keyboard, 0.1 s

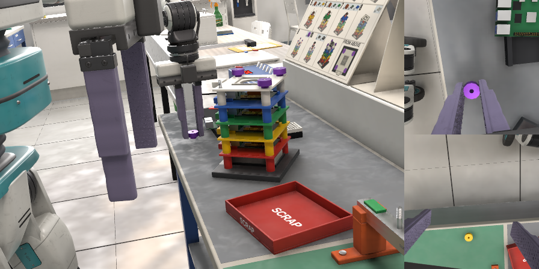R -87 171 476, 0 100 0, 4 0 100, 128. L -58 340 1092, 0 100 0, 98 0 22, 24. Base. Camera 379, -3 30 95, 99 11 0

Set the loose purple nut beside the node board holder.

L> f7 w1 x3
